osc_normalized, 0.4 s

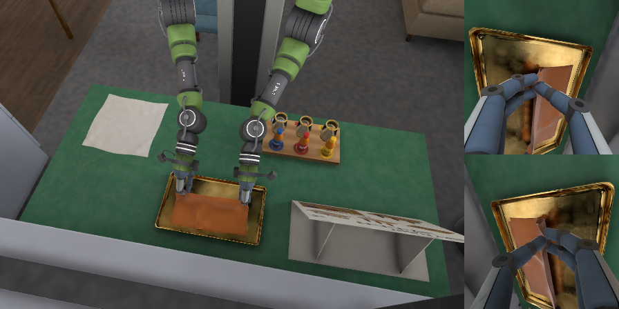R 613 -98 53, 41 -2 -91, -91 4 -41, 0, tips 0 -1 144, 12 11 146, -12 11 146. L 611 101 52, 41 3 -91, 91 5 41, 0, tips 0 -1 143, 12 -13 146, -12 -13 145. Base. Camera 980 108 979, -50 -7 -86, -18 98 2

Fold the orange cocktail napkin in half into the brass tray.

[-0.110, -0.004, -0.108, 0.002, -0.038, 0.002, 1.00, 0.000, 0.000, 0.000, 0.000, 0.000, 0.000, 0.000, 0.000, 0.000, -0.110, 0.001, -0.105, 0.004, -0.034, 0.001, 1.00, 0.000, 0.000, 0.000, 0.000, 0.000, 0.000, 0.000, 0.000, 0.000, 0.000, 0.000, 0.000]
